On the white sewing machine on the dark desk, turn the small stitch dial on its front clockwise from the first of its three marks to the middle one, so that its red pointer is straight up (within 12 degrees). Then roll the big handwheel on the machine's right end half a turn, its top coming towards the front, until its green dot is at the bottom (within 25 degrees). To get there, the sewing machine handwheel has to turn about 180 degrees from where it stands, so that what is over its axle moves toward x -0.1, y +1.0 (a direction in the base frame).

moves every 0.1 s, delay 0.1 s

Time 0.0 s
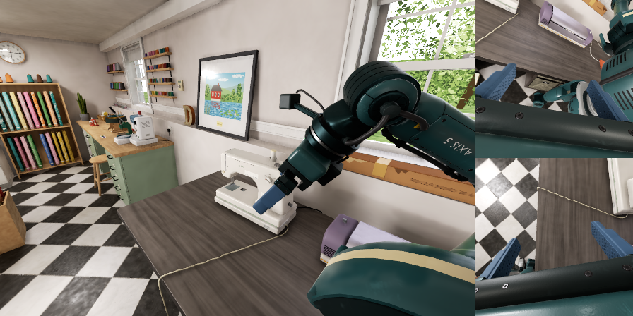C521 R518546329457582538554490584110e609536304 L428551275580545539556467424110e385569192

hold
R500502500 L500502500
R500508500e500508500 L500508500e500508500
R500516500e500517501 L500516500e500516500
R500522500e501521498 L500523500e500522499
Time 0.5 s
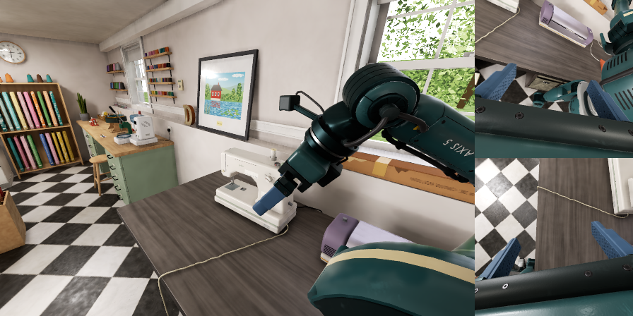C521 R518546329457582538554490584110e609535304 L428552275580545539556467424110e385569192

R500527500e503521494 L500527500e501524498
R500523500e501521497 L500523500e500522499
R500521500e500521500 L500521500e500521500
R500520500e500521501 L500520500e500520500
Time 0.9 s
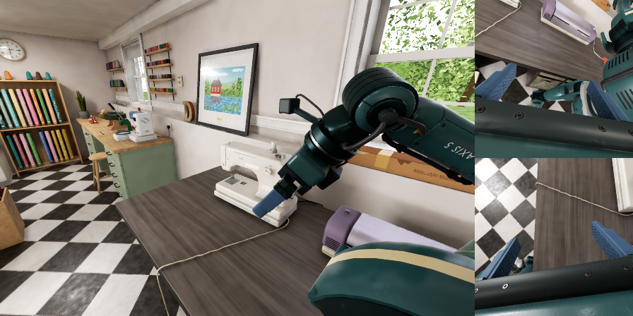C521 R518547329457582538554490584110e610535302 L428553275580545539556467424110e385569192

R500520500e500520500 L500519500e500520500
R500519500e500520500 L500518500e500519501
R500519500e500520501 L500519500e500520500
R500515500e498519504 L500516500e499518501
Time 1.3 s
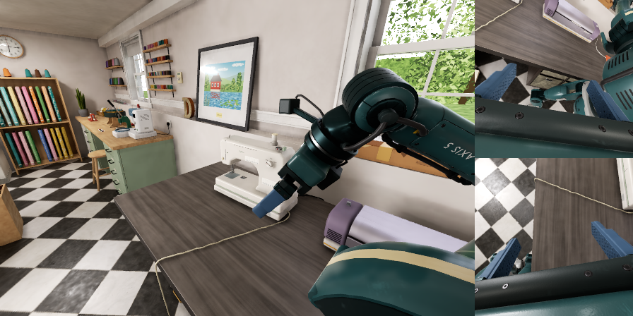C521 R518547329457582538554490584110e610535302 L428553275580545539556467424110e385569192

R500509500e497515506 L500509500e499512502
hold
hold
hold
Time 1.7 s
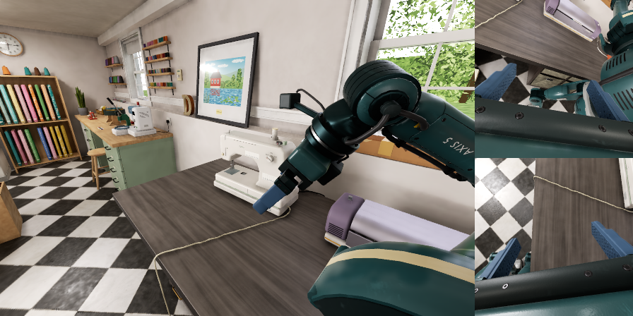C521 R518545329457582538554490584110e609537304 L428551275580545539556467424110e385569192

hold
R500501502501500500460 L500501500
R502502509503502502460
R504505519506503504460
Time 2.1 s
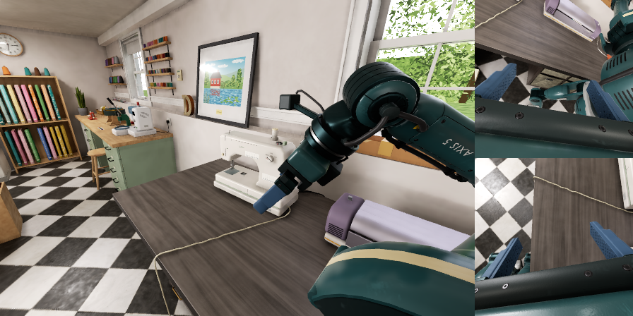C521 R519546330456580540555489583097e610537302 L428551275580545539556467424110e385569192

R506507531510505507460
R507509541513507510460
R507510547514508511467
R507510548514508511500
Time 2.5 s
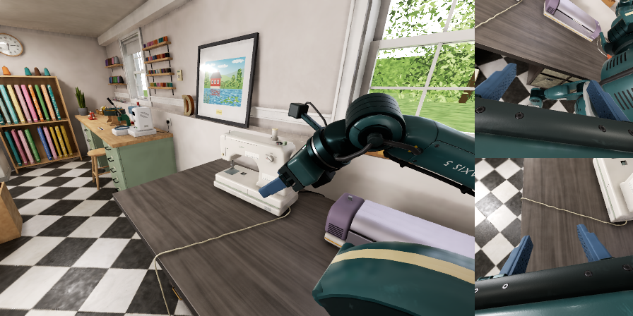C521 R520549344451568554562484576065e614538292 L428551275580545539556467424110e385569192

R507511550513509512500
R507510552512510512500
R505510553511510512500
R503510554509510512500
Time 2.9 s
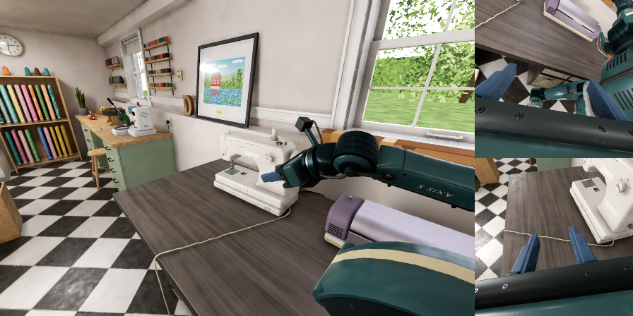C521 R523553366449548571575483564046e615540288 L428551275580545539556467424110e385569192

R502510555507512512500
R501510555505513511500
R500509555503515509500
R499508553500517507500
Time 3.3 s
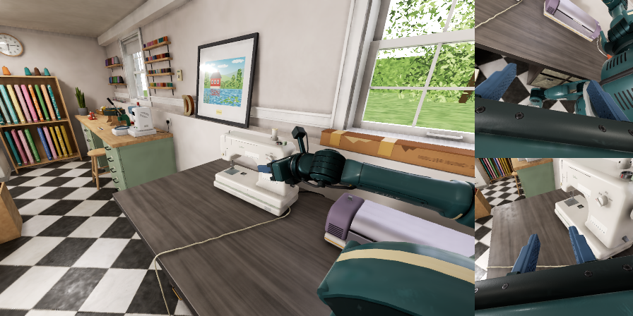C521 R523558389456533583587491549046e611544299 L428551275580545539556467424110e385569192

R498507548498518506500
R498507543497519504500
R498505536496519501500
R499504530495518499500
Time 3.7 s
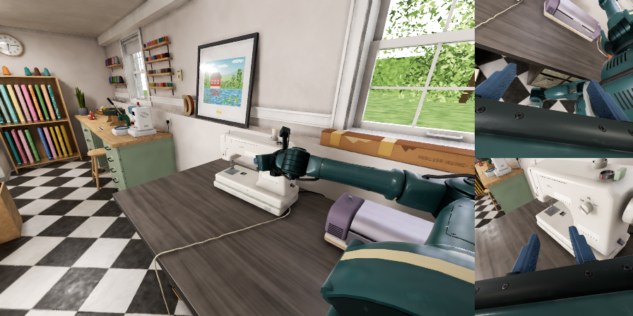C521 R522561409477534591597499525046e601545317 L428551275580545539556467424110e385569192

R500503526495518498500
R500503522494519497500
R500503518494519496500
R501503516495518496500
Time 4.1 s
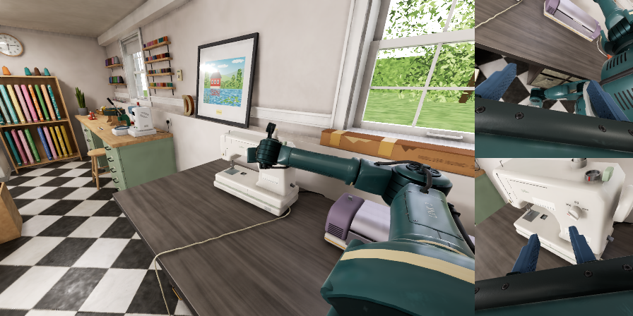C521 R522563420504542591600496498046e587545330 L428551275580545539556467424110e385569192

R502503514495517495500
R502502512495517494500e465494518 Le500500501
R502501511495517493500
R503501510495517493500
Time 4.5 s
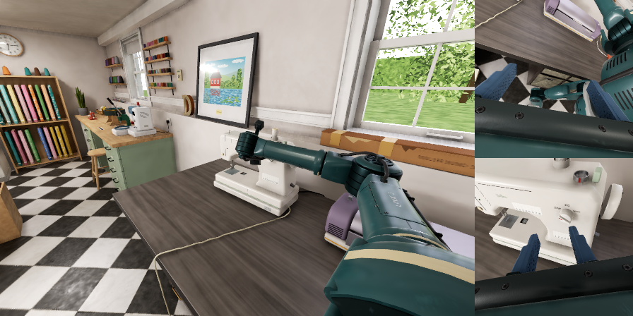C521 R523563426530546583595487473046e572543339 L428551275580545539556467424110e385569192

R504503508495516493500
R504502507495516492500
R504502506495516491500
R504502505495516491500e458492505
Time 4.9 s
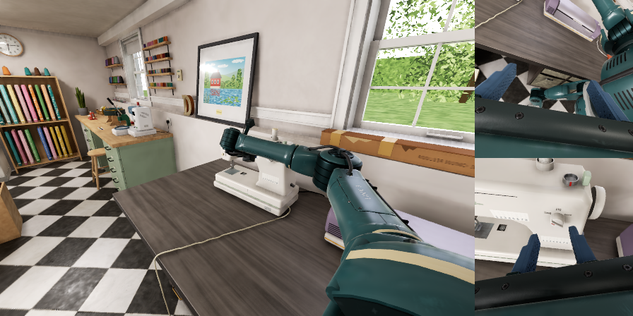C521 R524564430555547569583473452046e556542345 L428551275580545539556467424110e385569192

R504501503496512493500e466490503
R503498502498509495500e475493500
R502499500
hold
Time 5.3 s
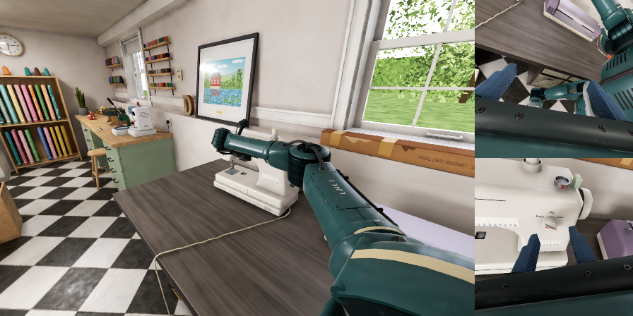C521 R526565431570544556571463440046e541539346 L428551275580545539556467424110e385569192

R500500500500500500500
hold
hold
R506507508500499500500
R512513515
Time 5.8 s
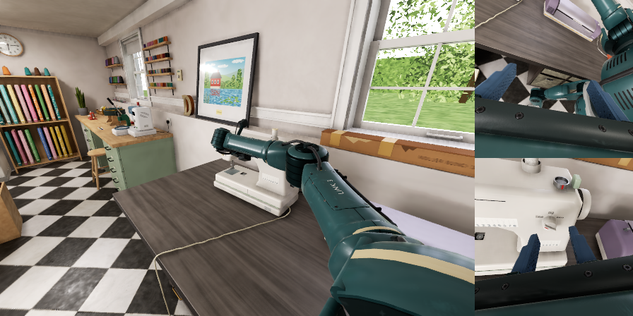C521 R526565431570544556571463440046e540539346 L428551275580545539556467424110e385569192

R515515518500499500500
R514513516
R512509511500499500500
R508505507
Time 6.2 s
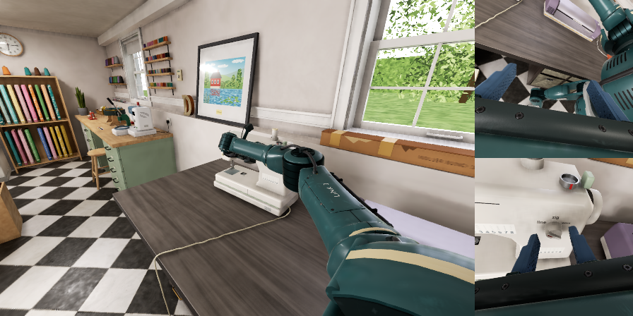C521 R532571439570544557572463441046e538542346 L428551275580545539556467424110e385569192

R505503504
hold
hold
R500499500500500500475
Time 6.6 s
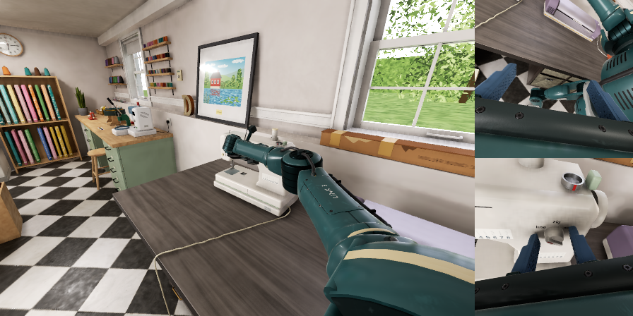C521 R534572440569544557572463441046e538543346 L428551275580545539556467424110e385569192

hold
hold
hold
hold
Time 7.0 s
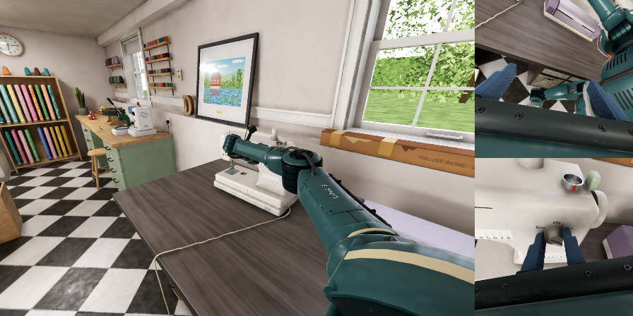C521 R534572440569544557572463441028e538543346 L428551275580545539556467424110e385569192

hold
R499500499501500500500
R499500499504500504490
R499500500507500508500
R500500500509500512500
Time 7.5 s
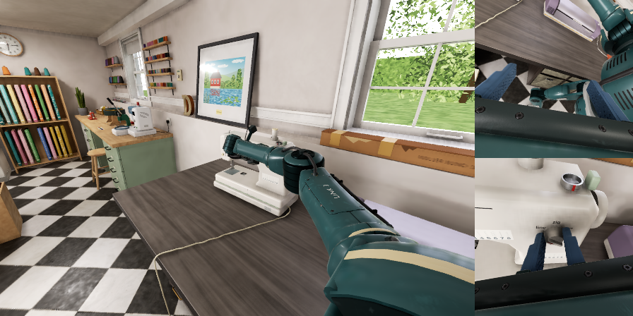C521 R534572440568544559573466441027e540543346 L428551275580545539556467424110e385569192

R499501500511500514500
R499501500512500514500
R499501500512500514500
R499501500512500514500
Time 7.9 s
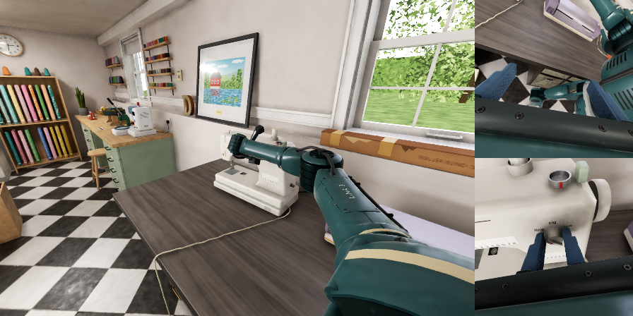C521 R534572440559547566577491437027e549543346 L428551275580545539556467424110e385569192

R499501501512500514500
R499501501512500514500
R499501501512499514500
R499501501512499514500
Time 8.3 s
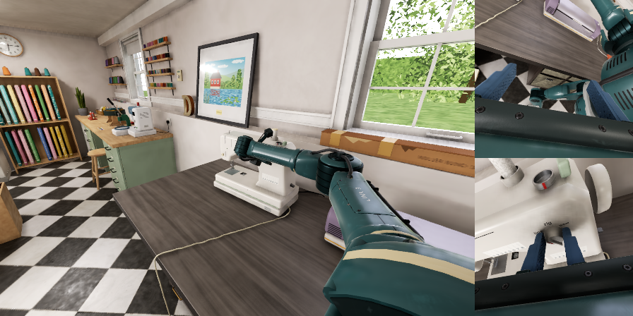C521 R534572440550546574576519437027e558544344 L428551275580545539556467424110e385569192

R499501502512499515500
R499501502512499515500
R499500502512499514500
R499500502511500512500
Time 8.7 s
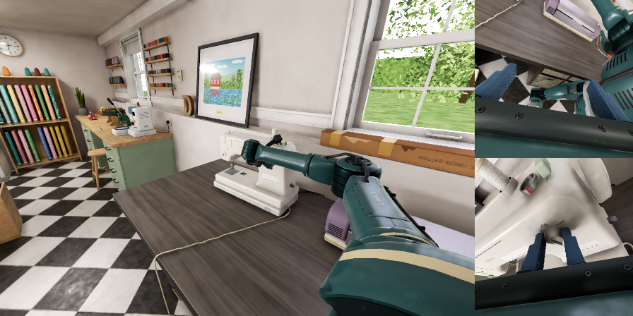C521 R534572440540542582569546443027e566545342 L428551275580545539556467424110e385569193

R499500502509500510500
R498500503505499506500
hold
R498500503
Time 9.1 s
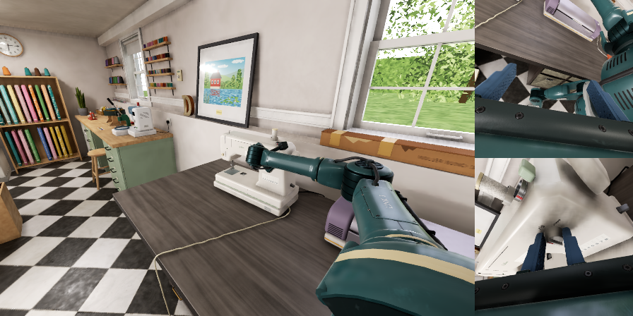C521 R534572440534537586561562450027e570547340 L428551275580545539556467424110e385569193

hold
R498500503501499500519
hold
hold
hold
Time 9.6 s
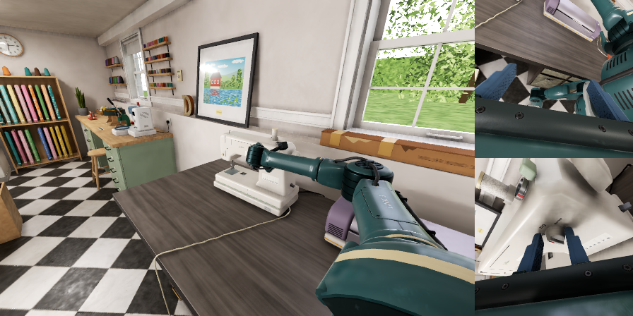C521 R533572440533537587561562451039e570547340 L428551275580545539556467424110e385569192

R501500498500500499506
R496500493500499500500
R492500487500496501500
R491501482500491503500
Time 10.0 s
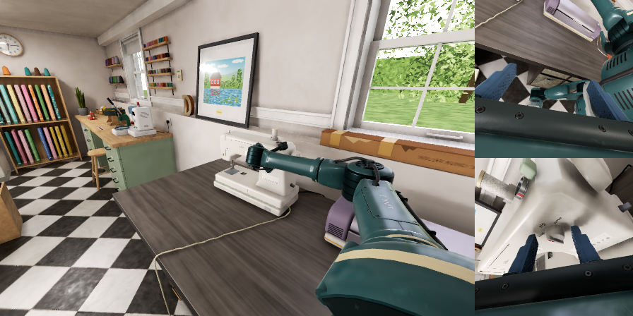C521 R533572439532537587561562451052e571547340 L428551275580545539556467424110e385569192

R494503481500486504540
R499504482501484505540
R504505484501484506535
R509505486501484507500
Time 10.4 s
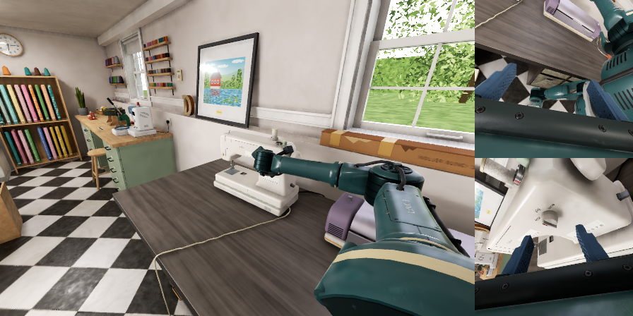C521 R531573430510537592566567465075e586546331 L428551275580545539555467424110e385569192

R513505487501484508500
R517505489501484508500
R520505491502484508500e528500470
R524505493502484509500e524501471
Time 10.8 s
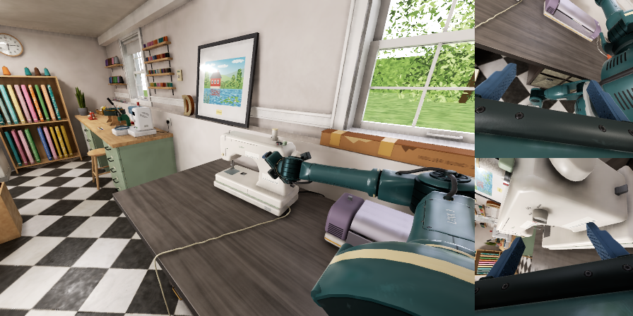C521 R537575425484536592564575482096e600545318 L428551275580545539555467424110e385570192

R526503495502484509500e520499475
R527501498503485509500
R528499500504486509500
R528496503505486509500
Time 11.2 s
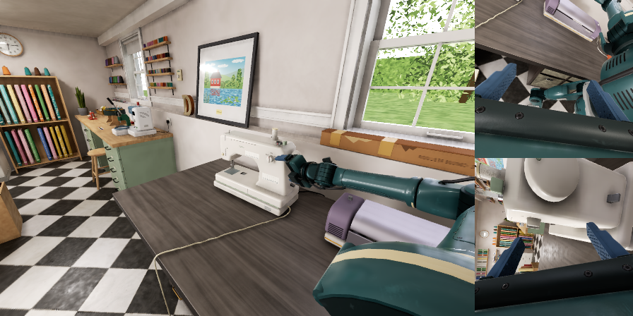C521 R547577423461530587557582496096e605544311 L428551275580545539556467424110e385569193

R527493505505485510500
R526492507505485510500
R524491509506486509500
R523489511506487509500
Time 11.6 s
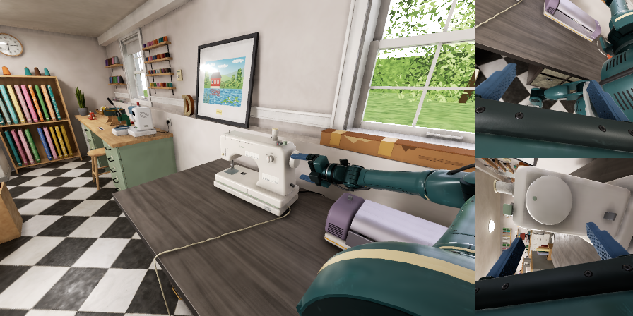C521 R559575425440518578543589512096e604538312 L428551275580545539556467424110e385569192

R521488512506487509500
R517489510505489507500
R512491509504492505500
R507493505503496503500
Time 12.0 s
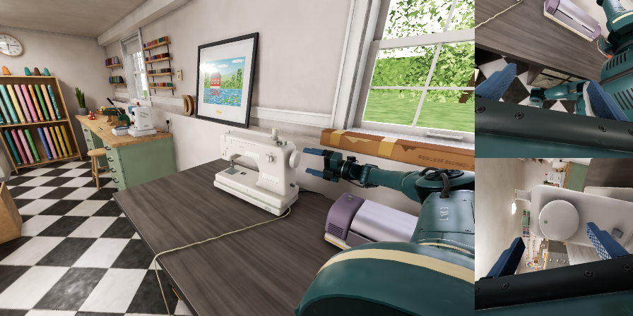C521 R568571430425504566528593525096e595545323 L428551275580545539556467424110e385569192

hold
R501499500501500501500
hold
hold
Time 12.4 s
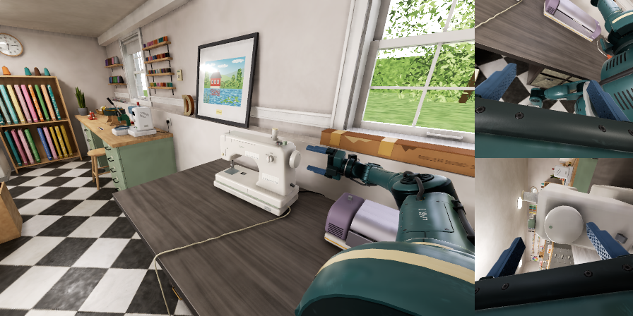C521 R570569431422500563524593529096e591549327 L428551275580545539556467424110e385569192

R496505504
R492509507
R487512510
R485510511
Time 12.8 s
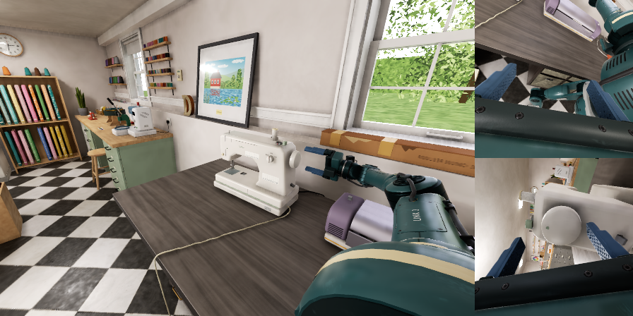C521 R568571433422500563523593529096e589551329 L428551275580545539556467424110e385569192

R484506512
R486503512
R490501509
R493500506
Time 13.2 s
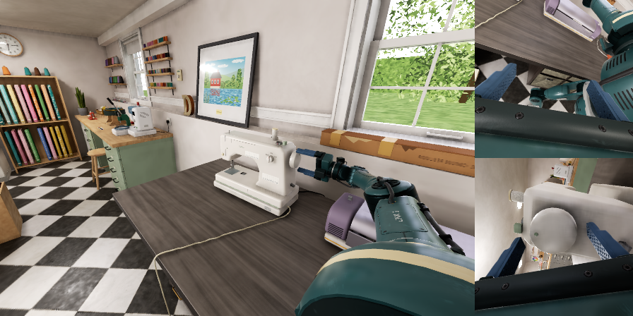C521 R562574438422500563523593529096e581555334 L428551275580545539556467424110e385569192

R496499503
hold
hold
R501500500500500499472
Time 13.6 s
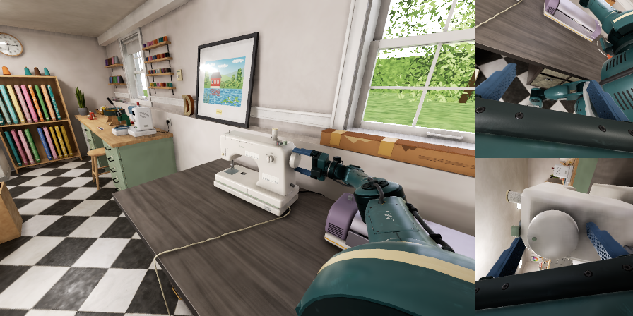C521 R559574439422500563523593529096e578556335 L428551275580545539556467424110e385569192

hold
hold
hold
hold
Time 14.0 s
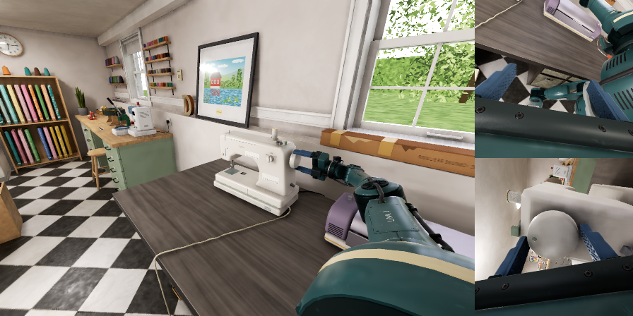C521 R560574439422500563524593529075e578556335 L428551275580545539556467424110e385569192

hold
R500501500501500499500
R500501500510500492490
R500501500520500483500
R500501500529500475500
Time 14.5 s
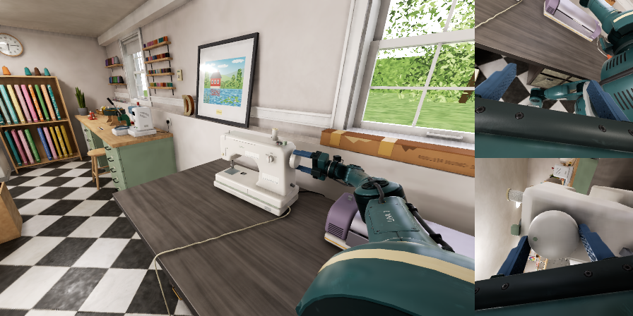C521 R560574439422500563529589535075e578556336 L428551275580545539556467424110e385569193

R500501500536501470500
R500501500539501467500
R500501500538501467500
R500501500539501466500
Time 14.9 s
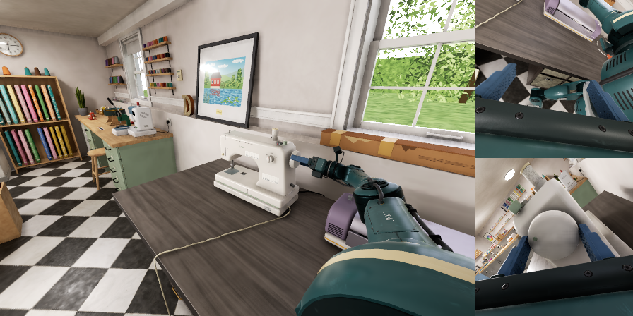C521 R560574439422500563557543570075e578557336 L428551275580545539556467424110e385569192

R500501500538501466500
R499501500538501466500
R499501501539501466500
R499501501539500467500
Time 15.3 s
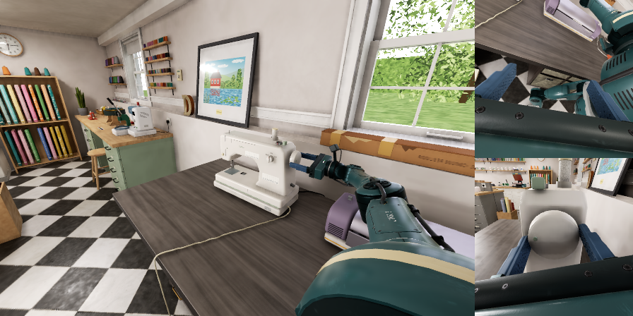C521 R560574439422500563560468573074e579556335 L428551275580545539556467424110e385569192

R499501501539501466500
R499501501539501466500
R500501501539501467500
R499501501539501467500
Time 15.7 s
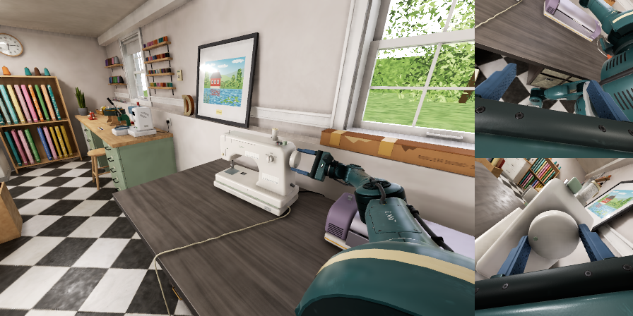C521 R560574439422501563528411535074e578557336 L428551275580545539556467424110e385569193

R499501501538501468500
R499501501533501473500
R499501501525500479500
R499501501514500488500
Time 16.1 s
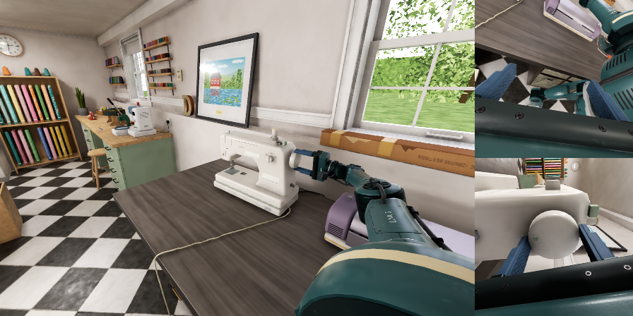C521 R560574439422501563480405477074e578557336 L428551275580545539556467424110e385569193

hold
R499501501501500500500
hold
hold
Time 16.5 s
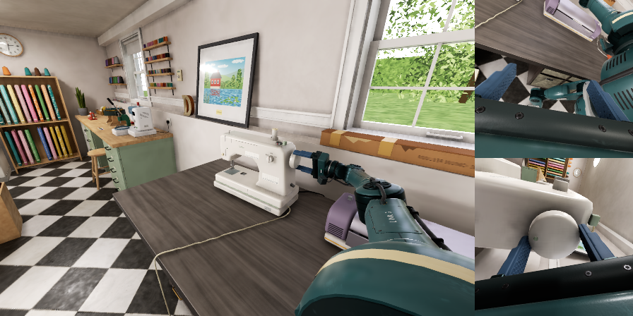C521 R560574439422501563473409468074e578557336 L428551275580545539556467424110e385569193

R499501501500500501522
hold
hold
hold
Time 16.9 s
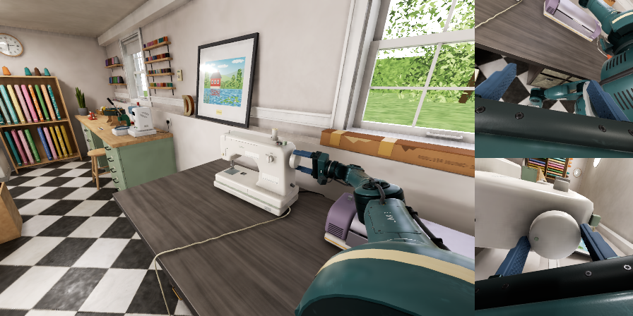C521 R559575439422501563474409468087e577557336 L428551275580545539556467424110e385569192

hold
hold
R501500499500500500514
R507500494
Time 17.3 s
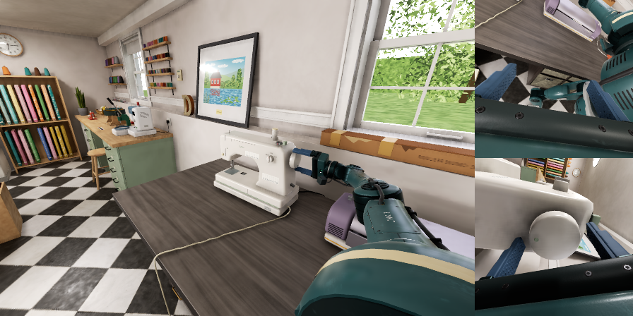C521 R560574439422500563474409468096e577557336 L428551275580545539556467424110e385569192

R516499487
R526494479
R532490474
R531488473
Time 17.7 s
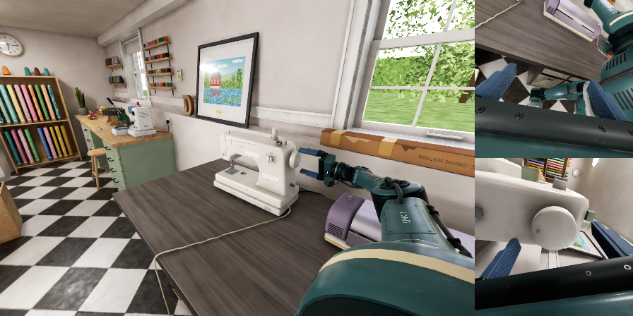C521 R566574434422500563474409468110e587553330 L428551275580545539555467424110e385569192

R525491478
R514495488
R505499496
hold
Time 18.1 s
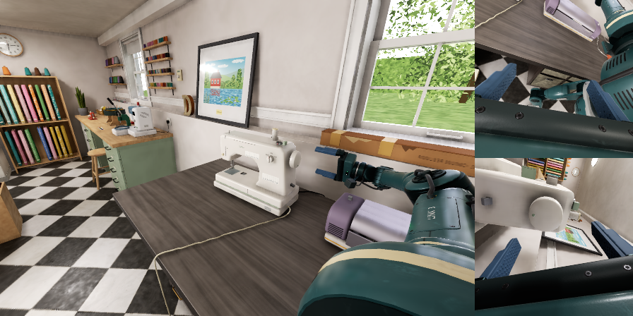C521 R577570425423500563474409469110e595545324 L428551275580545539555467424110e385569192

hold
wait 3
R499500501
hold
R499500500
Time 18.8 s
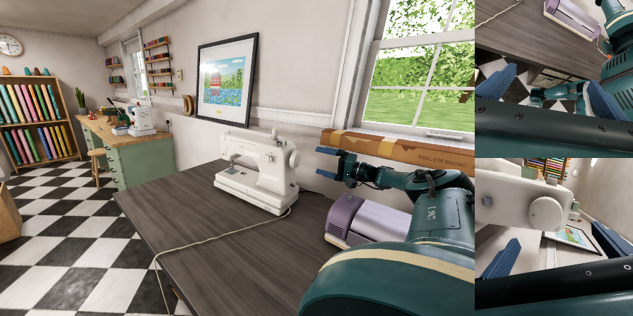C521 R577570425422500563474409469110e595545324 L428551275580545539556467424110e385569192

hold
hold
hold
hold
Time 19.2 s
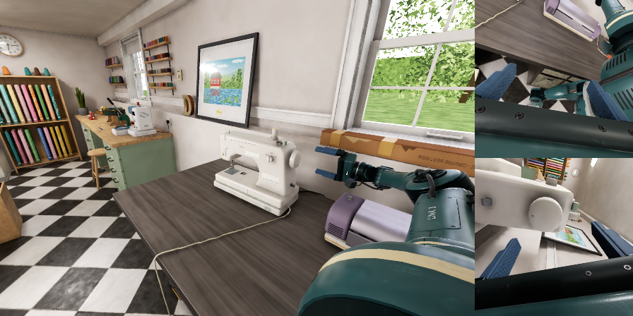C521 R577570425422500563474409469110e595545324 L428551275580545539556467424110e385569192

hold
hold
hold
hold
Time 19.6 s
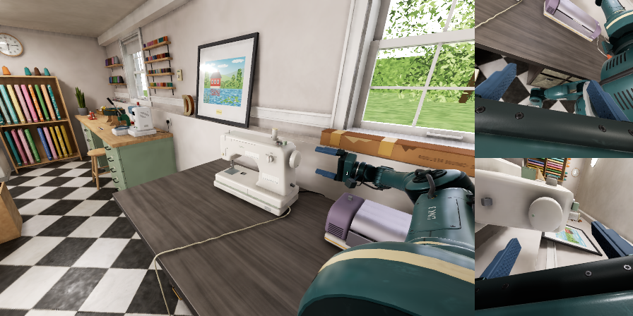C521 R577570425422500563474409469110e595545324 L428551275580545539556467424110e385569192

hold
hold
hold
hold
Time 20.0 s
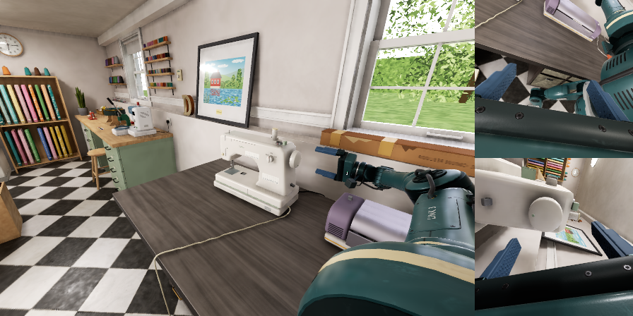C521 R577570425422500563474409469110e595545324 L428551275580545539556467424110e385569192

done
